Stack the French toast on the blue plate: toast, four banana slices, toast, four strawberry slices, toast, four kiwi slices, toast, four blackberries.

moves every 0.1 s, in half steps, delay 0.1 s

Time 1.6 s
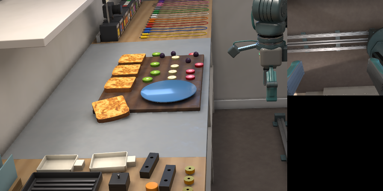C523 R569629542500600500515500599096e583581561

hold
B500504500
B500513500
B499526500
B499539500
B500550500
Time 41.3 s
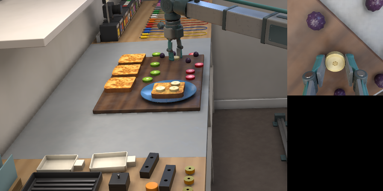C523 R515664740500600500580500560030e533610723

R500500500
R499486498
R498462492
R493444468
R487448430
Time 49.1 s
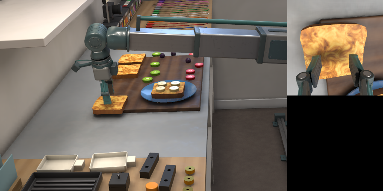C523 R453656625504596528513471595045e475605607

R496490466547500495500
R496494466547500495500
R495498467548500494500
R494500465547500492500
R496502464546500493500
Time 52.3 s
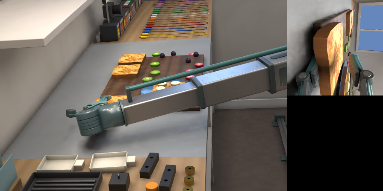C523 R452663620513523596503403523044e468647570

hold
hold
hold
R500496500500500500497
R500474500502500499500
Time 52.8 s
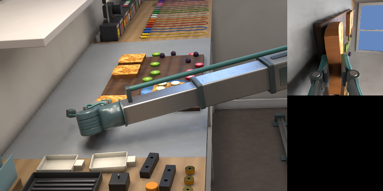C523 R451663620513523596503403523015e468647570

R500446500
R500414500504500500500
R503394501506500499500
R512386505508500498500
R528390511508500498500
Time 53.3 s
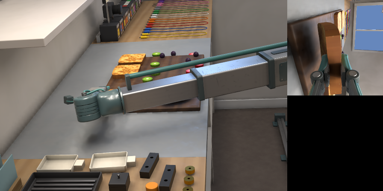C523 R452646620513520597503402520014e469634570

R558418522
R584450534
R605478544502498499500
R611492547
R615498546
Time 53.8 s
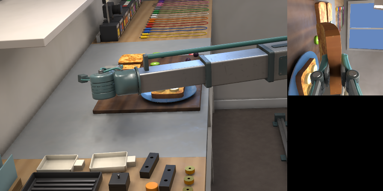C523 R469634627513518598502402518014e487625576

R612500545
R612500545500498500500
R612500545
R606502543
R593510538
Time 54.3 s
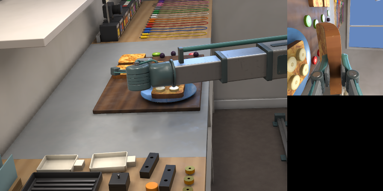C523 R494634637511518598502402518014e512625585

R570524528
R544538516
R521544501
R505546488
R499544480
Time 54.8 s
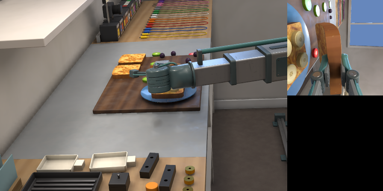C523 R503642640511517598502402517014e521631588

R498542479
R500540482
R500534487
R500522491
R498512496
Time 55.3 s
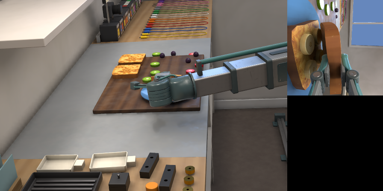C523 R503650636511517598501402517014e521638585

hold
R500500500500498500500
hold
hold
R500500500500500500532
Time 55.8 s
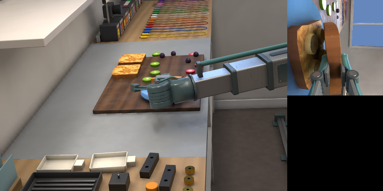C523 R503650636511517598501402517014e521638585

hold
hold
hold
hold
hold
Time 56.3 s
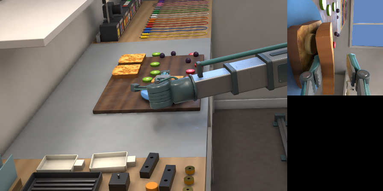C523 R503650636511518598501402517046e521638585

R501500502498500501500
R500500504487500502500
R501500506473500504500
R500500509464500504500
R501500511460500504500
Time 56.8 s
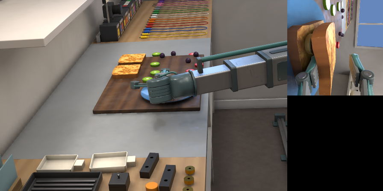C523 R503650637511530595503404529046e522633587

R500500509460500504500
R501500506460500504500
R502502504460500504500
R500502500460500504500
R498504492464500504500
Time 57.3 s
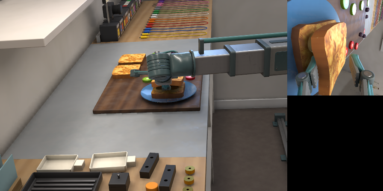C523 R503651638509557582506418557046e523620594

R497504481469500504500
R497506468477500503500
R496504462480500501500
R496486464477500503500
R496466475467500505500
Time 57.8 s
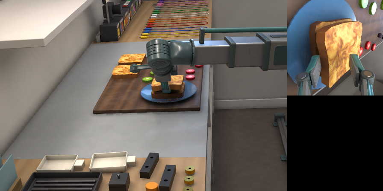C523 R502650631507573567508432573046e523613595

R504456494461504506500
R513462512461508506500
R521476538467520510500
R532488560470528513500
R539498579475536513500
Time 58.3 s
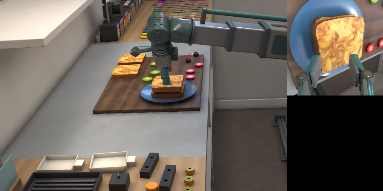C523 R506644638508589545522454586046e525599609

R543504586476538514500
R542508589478538513500
R542508589478538513500
R542510589478538513500
R542512589478538513500
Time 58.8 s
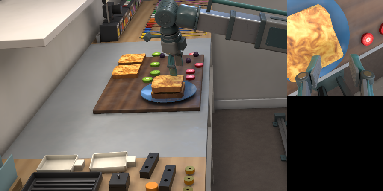C523 R515645655509596528548471583046e533597634

R540516585476538514500
R539524583476538514500
R537534578478538513500
R533544571478536513500
R529548562480534510500
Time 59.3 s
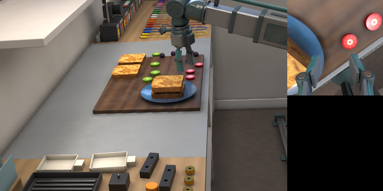C523 R523651672504600508572491569046e543600658

R522544549482528509500
R515530530489518505500
R507514514
hold
hold
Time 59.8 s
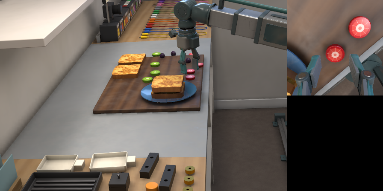C523 R526657679500600500580500560046e547605667

hold
R500516500
R500530500
R500540500
R502534499
R501522497
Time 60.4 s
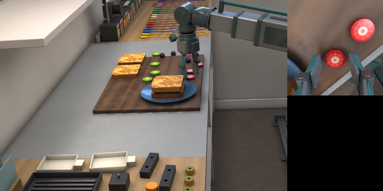C523 R526663679500600500580500560046e548610667

hold
R500502500
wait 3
R500500500500500500487
hold
hold
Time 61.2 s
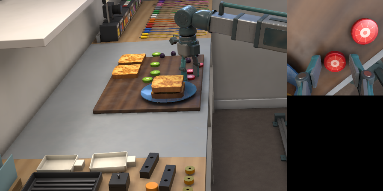C523 R526664679500600500580500560046e548611667

hold
hold
hold
R499496498
R498472496
R494444492
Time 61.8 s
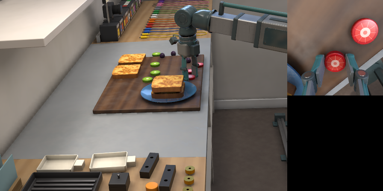C523 R526662679500600500580500560034e548610667

R480418474
R463410454
R446420428
R433440411
R425466399
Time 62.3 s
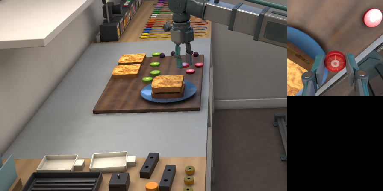C523 R518646668500600500580499560034e540596658

R419484393
R422496394498500501500
R427502398
R436512413
R447522430
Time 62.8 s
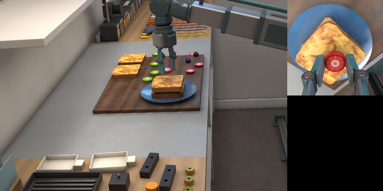C523 R502645646500600500580500560034e525594640

R467534456
R484538477
R495528494
R499516498
hold
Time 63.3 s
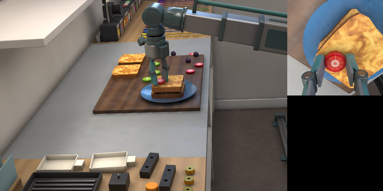C523 R497651640500600500580500560034e521599635

hold
hold
R500500500500500500512
hold
hold
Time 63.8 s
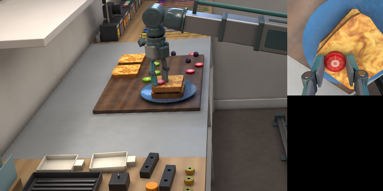C523 R497651640500600500580500560045e521599635

hold
R501496502
R505476511
R512458523
R530458555
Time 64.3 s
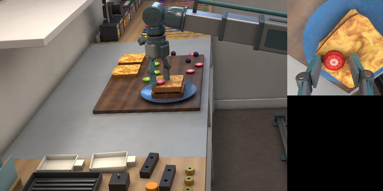C523 R498648642500600500580500560046e522597637

R547472586
R562488610
R566498619
R566508619
R565516617
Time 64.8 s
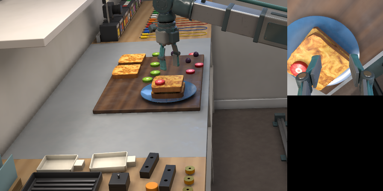C523 R510645663500600499580501560046e533594655

R564530615
R560540611
R556548602
R550546591
R543542577
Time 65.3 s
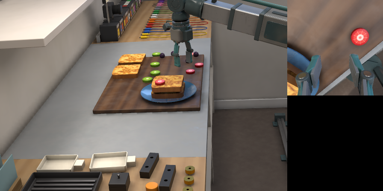C523 R523653687500600499580501560046e544601675

R535534561
R521522538
hold
hold
hold
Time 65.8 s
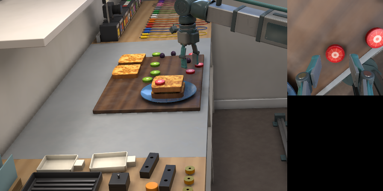C523 R528658695500600500580500560046e548605681

R500514500
R500530500
R500538500
R500534500
R500522500
hold
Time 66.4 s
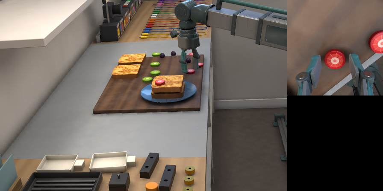C523 R528663695500600500580500560046e548610681

hold
hold
R499500498500500500487
hold
hold
hold
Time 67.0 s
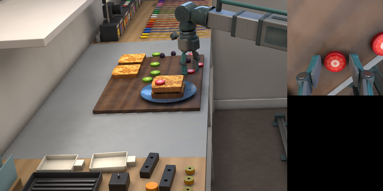C523 R527664695500600500580500560039e548611681

hold
hold
R500496500
R499474498
R496450488
R487432460
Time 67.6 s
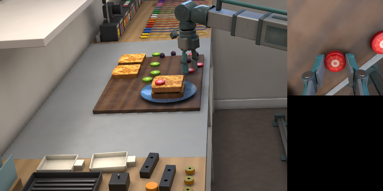C523 R527660694500600500580500560033e548607681

R478428428
R470434403
R465444390
R463456382
R461466378
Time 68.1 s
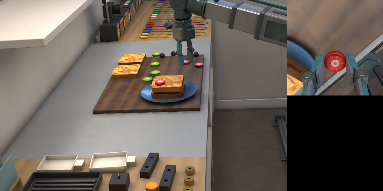C523 R520646672500600500580500560033e543596664

R461480377
R461490377
R462498380
R464502388
R470512403
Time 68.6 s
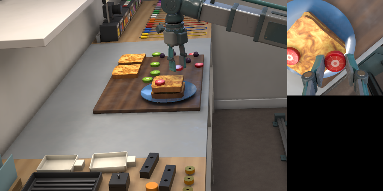C523 R512644646500600500580500560033e536594642

R475524423
R485534452
R493538477
R496528493
hold
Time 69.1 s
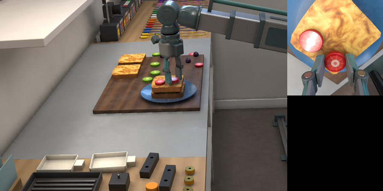C523 R509651638500600500580500560033e533599633

R500504500
hold
hold
hold
R500500500501500502513
hold
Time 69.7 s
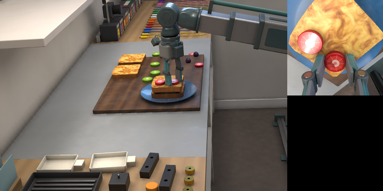C523 R509651638500600500580500560034e533600633

hold
hold
R501496502
R504478507
R507460519
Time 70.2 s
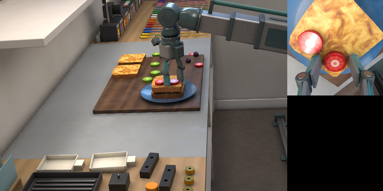C523 R509650638499600500580500560046e534599633

R518458549
R531472580
R541488605
R546496614
R545502616
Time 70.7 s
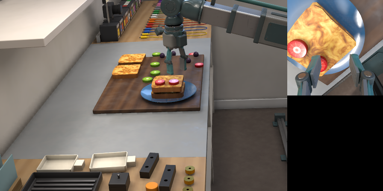C523 R515645652499600500580501560046e539594647

R545508616
R545518616
R545524616
R544528614
R545532612
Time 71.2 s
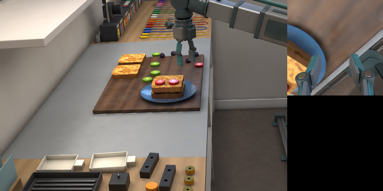C523 R525647678499600500580501560046e547597669

R544534610
R543532608
R539528601
R537526591
R530522577
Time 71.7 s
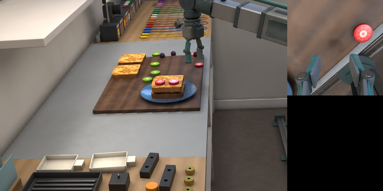C523 R534654701499600500580501560046e554603688

R525518563
R515512539
hold
hold
R500500500
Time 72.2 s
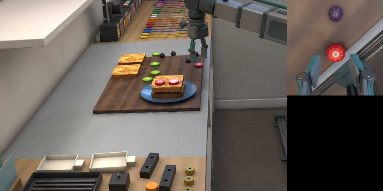C523 R538657711499600500580501560046e557605695

hold
R500502500
R500516500
R500530500
R500538500
R500534500
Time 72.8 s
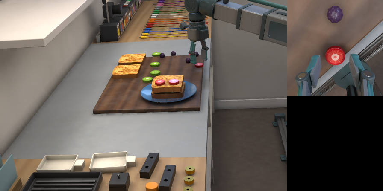C523 R538661711499600500580500560046e557608695

R500522500499500498500
hold
hold
hold
R500500500500500500487
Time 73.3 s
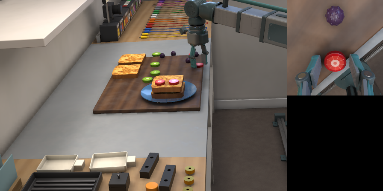C523 R538664711500600500580500560047e556611695

hold
hold
hold
R500500500500500500497
hold
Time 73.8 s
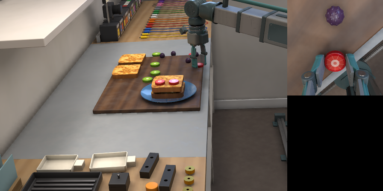C523 R538664711500600500580500560032e556611695

R499496498
R497474495
R492448484
R479436453
R465440417
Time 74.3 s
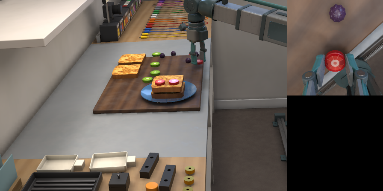C523 R536657709500600500580500560032e555605693

R454452391
R448460378
R444464376
R444468376
R444470376
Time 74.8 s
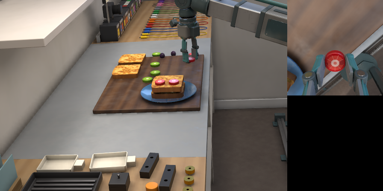C523 R525648683500600500580500560032e546597671

R446476375
R445484377
R448492383
R455506397
R462520416
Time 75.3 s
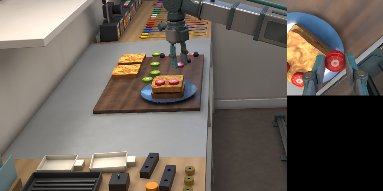C523 R514645657500600501580499560032e537594649

R475534445
R487540473
R496530491
R501516497
hold
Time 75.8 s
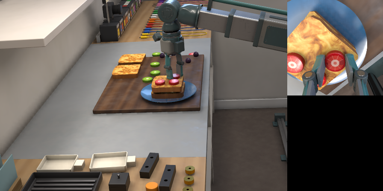C523 R511651650500600500580500560032e534600644

hold
hold
R500500500500500500514
hold
hold
hold
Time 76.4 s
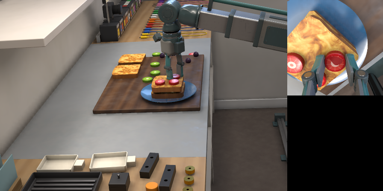C523 R511651650500600500580500560041e534600644

hold
hold
R499496503
R501478511500504500500
R505458524500508500500
R513458558500510500500
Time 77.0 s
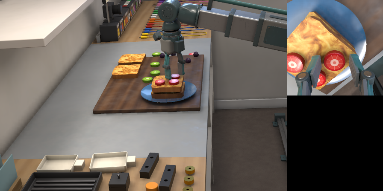C523 R511648652500600500581500558046e534597645

R522472594500510500500
R527492621500510500500
R530504631500512500500
R530510631502512499500
R530516631502512499500
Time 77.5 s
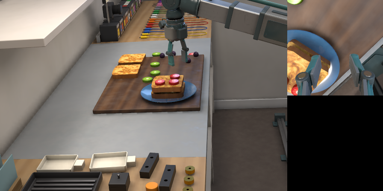C523 R517645676500600500586500551046e538595665

R530518631502512499500
R530520631500512500500
R530520631500512500500
R530520631503510501500
R530520631503510501500
